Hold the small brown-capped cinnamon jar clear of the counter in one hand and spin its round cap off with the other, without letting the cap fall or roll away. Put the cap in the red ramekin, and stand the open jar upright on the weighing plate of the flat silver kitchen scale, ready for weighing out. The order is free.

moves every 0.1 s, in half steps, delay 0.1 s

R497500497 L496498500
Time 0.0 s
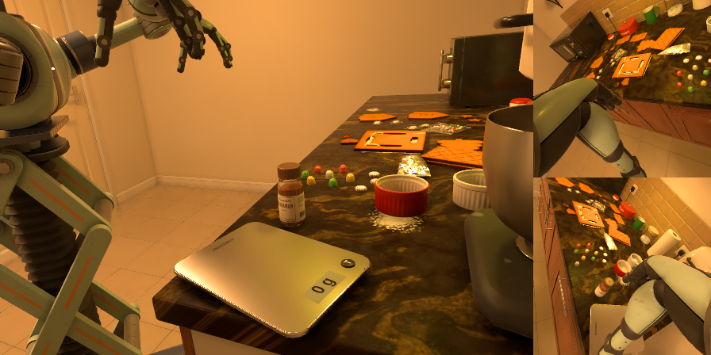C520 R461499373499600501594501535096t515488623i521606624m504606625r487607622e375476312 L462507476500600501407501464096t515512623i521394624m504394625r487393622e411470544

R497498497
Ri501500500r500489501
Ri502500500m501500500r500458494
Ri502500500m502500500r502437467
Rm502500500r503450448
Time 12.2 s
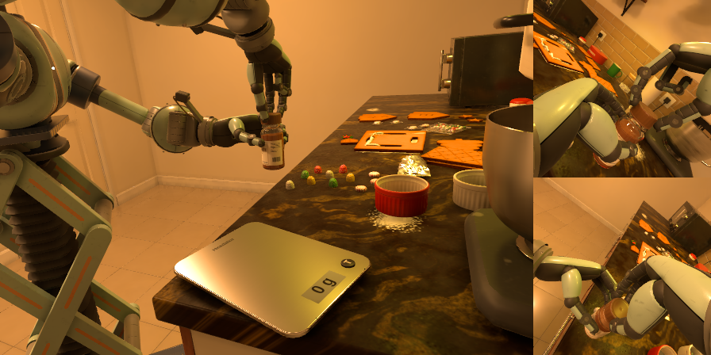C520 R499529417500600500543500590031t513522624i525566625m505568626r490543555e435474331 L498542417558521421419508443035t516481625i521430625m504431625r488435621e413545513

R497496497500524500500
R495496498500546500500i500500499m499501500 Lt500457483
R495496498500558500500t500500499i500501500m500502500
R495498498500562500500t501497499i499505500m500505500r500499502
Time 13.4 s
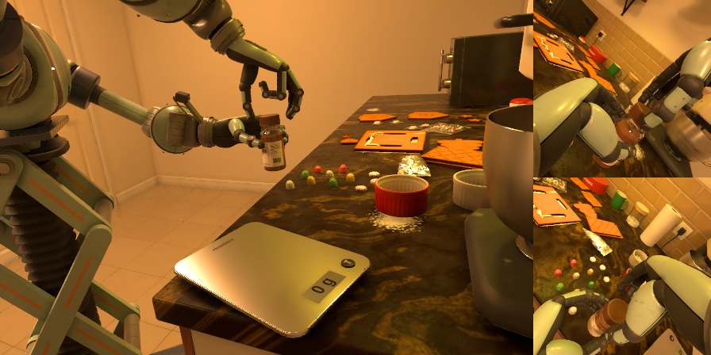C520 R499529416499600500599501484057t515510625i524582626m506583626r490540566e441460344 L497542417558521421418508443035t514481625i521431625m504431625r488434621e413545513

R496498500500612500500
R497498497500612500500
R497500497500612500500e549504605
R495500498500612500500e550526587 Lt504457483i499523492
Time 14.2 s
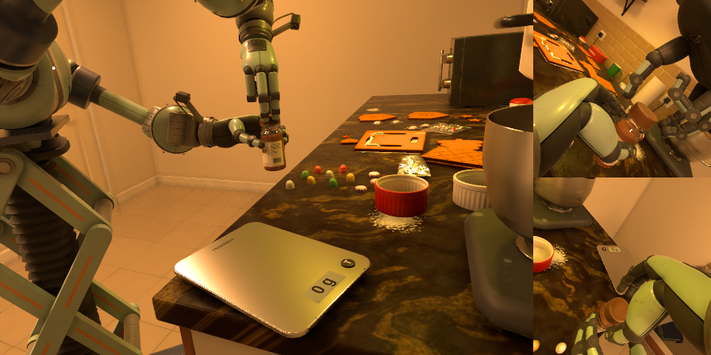C520 R499529417499600500498500400057t515511624i524582626m506582626r490540566e455455375 L498543417558521421418508443035t514481625i521431625m504431625r488434621e413545513

hold
hold
R498500501500502500500t500502500i500498500m500498500
R499500503500504500500t500505500i500495500m500495500e517520523
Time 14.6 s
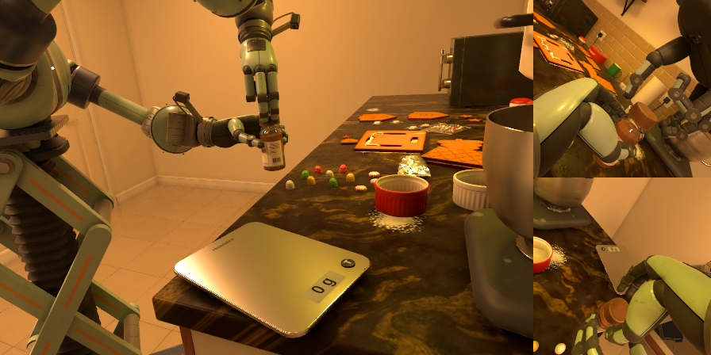C520 R498529417500600500499500400057t515511624i524582626m506582626r490540566e455455375 L497542417558521421418508443035t514481625i521431625m504431625r488434621e413545513

Rm500495500
Rt500505500i500495500m500495500
Rt500504500i500495500m500494500
Rt500504500i500495500m500495500
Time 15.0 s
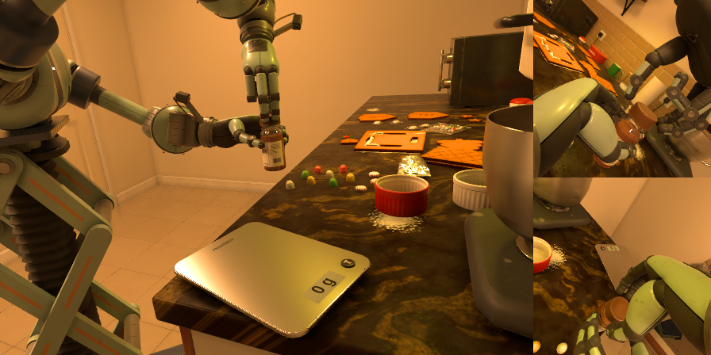C520 R499529417500600500497500400047t515516624i524577626m506577626r490540566e455456375 L498543417558521421418508443035t514481625i521431625m504431625r488434621e413545513

Rt500504500i500494500m500494500
Rt500504500i500494500m500494500
Rt500504500i500494500m500500499
R496498500500496500500t499500500i500494500
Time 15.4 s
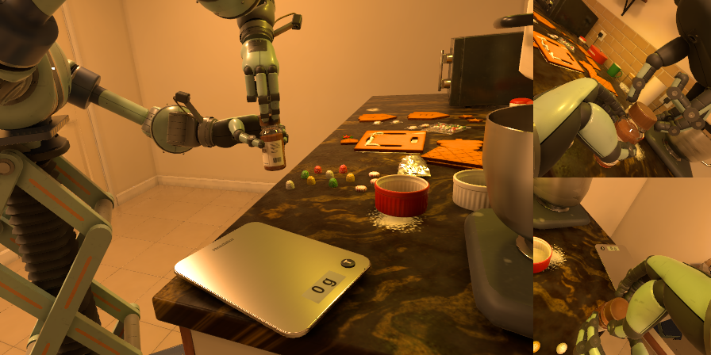C520 R499529417500600500497500400036t516520625i524570626m506571626r490540566e455456375 L498543417558521421419508443035t514481625i521430625m504431626r488434621e413545513

R496498500500476500500t501515497i499493498m500491497r500500499
R497498499500452500500t502527492i498487496m500484496r500500497 Lt504457483m500515494
R497496499500422500500t501521495i498490497m500489498
R496496500502400499500t501523494i498489497m500489497r500500497e487508451
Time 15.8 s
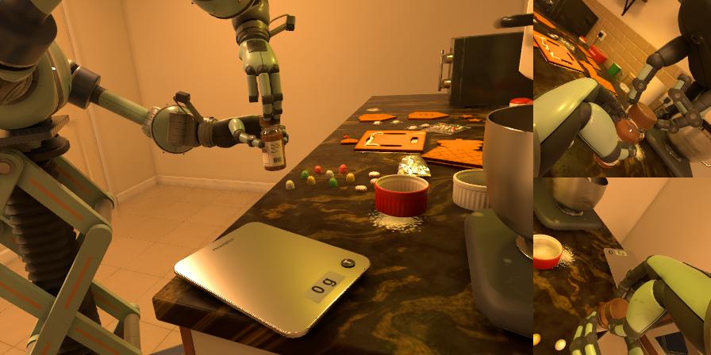C520 R499529417499600500515500401032t516522624i524568626m506570625r490540565e454455373 L498543417558521421419508443035t515481625i521431625m504431625r488435621e413545513

R496496500502390499500t501527492i498487496m500487495r500500497
R496496500500390500500t502531489i498485495m500485494
R496496500500388500500t502535487i498483494m499483493r500500497
R497496499502390499500t502538485i498481493m499481492e470552413
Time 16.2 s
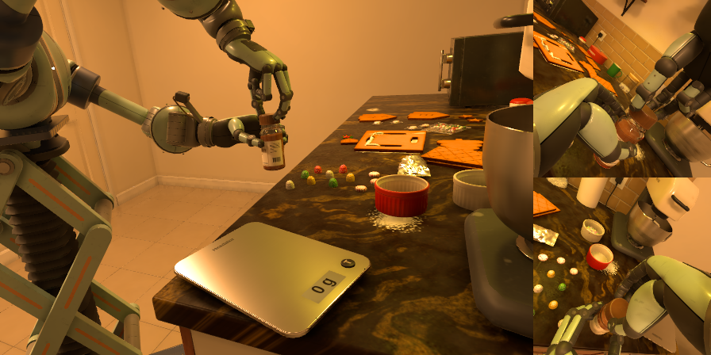C520 R499529417499600500580500440031t516523624i523567625m506569625r490540561e448457356 L497542417558521421419508443035t515481625i521431625m504431625r488435621e413545513

R497496499501392497500t501534487i498483494m500483493r500501497e465542426
R497496497499398498500t502539484i498480493m500480492e463514451
R497494497500412500500r500501498
R497494499502426499500r500501499e488510483
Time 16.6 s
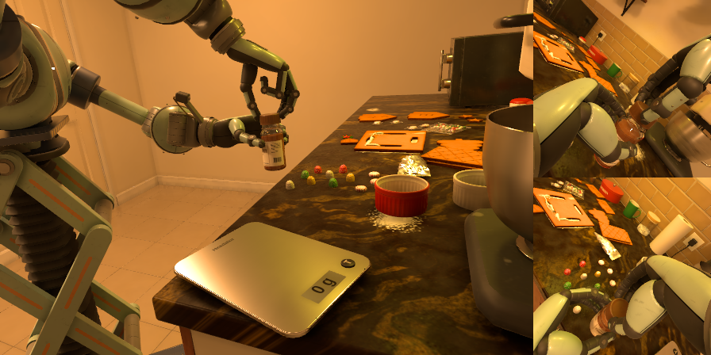C520 R499529417499600499599501515030t516523624i524567625m506569625r490541557e438464338 L498543417558521421419509443035t515481625i521431625m504431625r488435621e413545513

R497496499502432499500r500501499
R499496498499434498500r500501499
R499496498500434500500
R497498497500434500500
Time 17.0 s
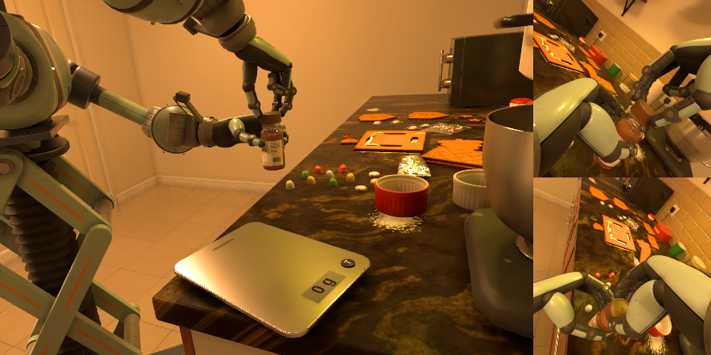C520 R499529418500600499577501563030t516523624i525567625m506570625r490542556e433469331 L498543417558521421419508443035t516481625i521430625m504431625r488435621e413545513

R497496499502438499500
R497490499501462502500
R496484500501486502500
hold
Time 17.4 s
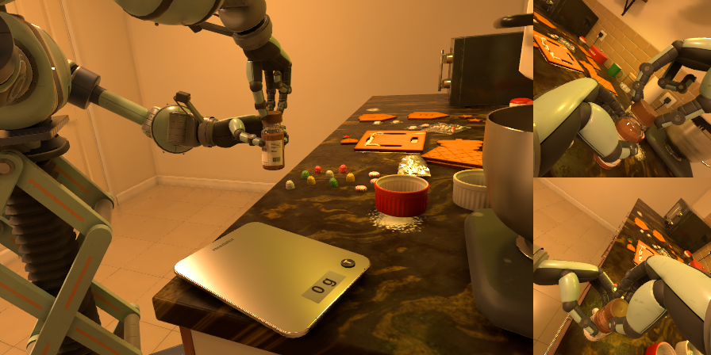C520 R499528417500600500546500589030t516523624i525567625m506570625r490543556e435474331 L498543417558521421419508443035t517481625i521430625m503431625r488436621e413545513

Lt500457483
Rt502532488i496485495m500482493r500501500
Rt502530490i497486496m500484494
R497496499t503535486i497483494m499481492
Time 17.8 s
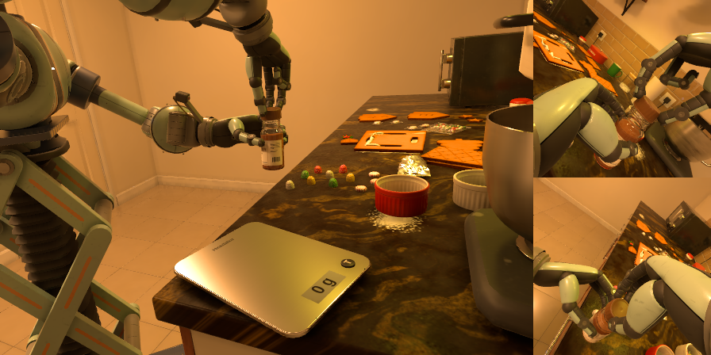C520 R499527418500600500545500589031t516523624i524567625m506570625r490543556e435473331 L497542417558521421418508443035t517481625i521430625m503431625r488436621e413545513

R497484499t502529491i498486496m499485494
R497472497t502530490m500484494
R506470493500508500500t502534487i497484494m500482492 Lt499457483
R518478487500520500500t501528491i498487496m500485494
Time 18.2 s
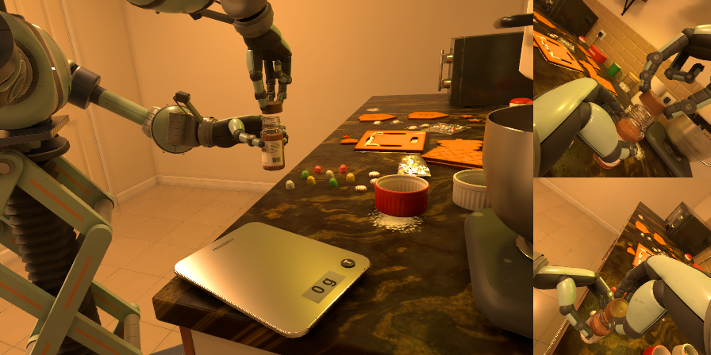C520 R499523417500600500546500589031t516523624i524567625m506570625r490544556e435473331 L497542417558521421418508443035t516481625i521430625m503431625r488435621e413545513

R549498473500528500500
R579516460500534500500
R589528454498536501500t502528491
R591530453499536498500t503532489i497485495m499482493
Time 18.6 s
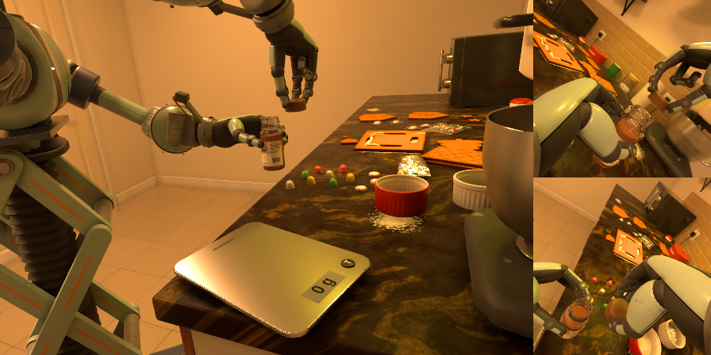C520 R513524411499600500564500577031t515523624i524567625m506570625r490544556e436470333 L497542417558521421418508443035t515481624i521430625m503431625r488435621e413545513

R591528453499536498500t503536486i497483494m499481491
R590526455499536498500t504539484i497481494m499479491
R588528456499536498500
R584536458500534500500
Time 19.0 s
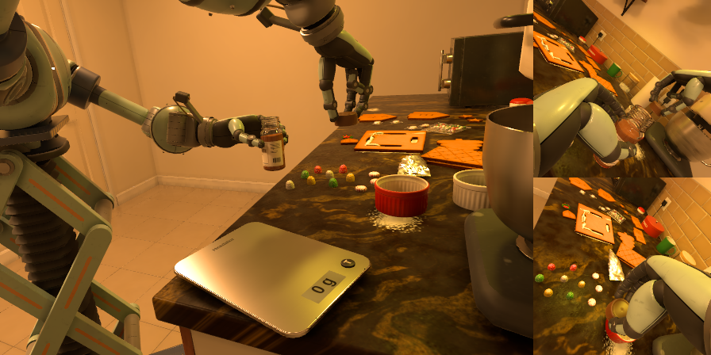C520 R533530402499600500582501557030t516523624i524567625m505569625r490544556e442469340 L497542417558521421418508443035t515481624i521430625m503431625r488435621e413545513

R570550464500532500500m501479491
R551562473499528498500
R533572481499522498500
R518574487499516498500
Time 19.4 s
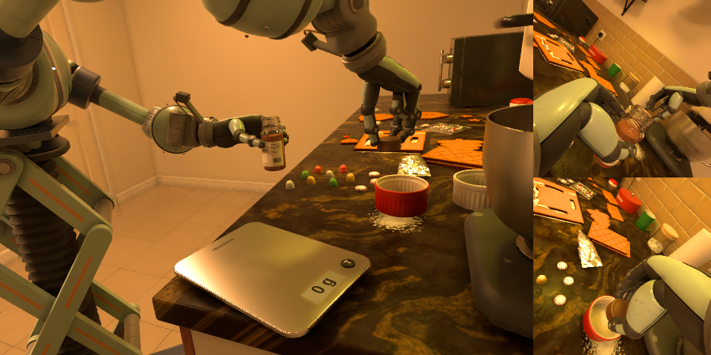C520 R548542395499600500593501538030t516523624i524566625m505569625r490544556e450471349 L498543417558521421418508443035t515481624i521430625m503431625r488435621e413545513

R509560491499510498500
R504542494501508497500t501532489i498485495m500482493
R498520496t501527491i498488496m500485494
R495506498
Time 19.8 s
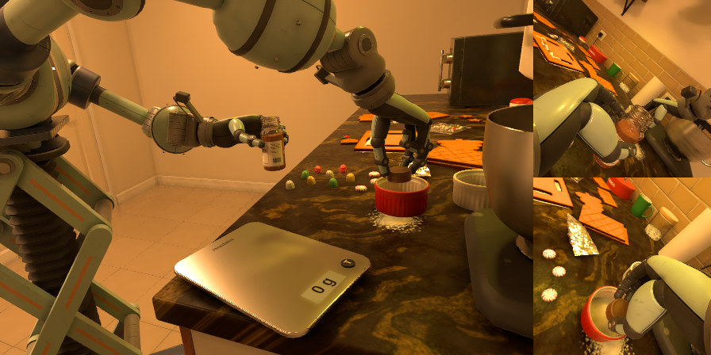C520 R551554393500600500595500531030t516523624i524566625m506570625r490544556e455475353 L498543417558521421418508443035t515481624i521430625m503431625r488435621e413545513

hold
hold
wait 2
R494496501
hold
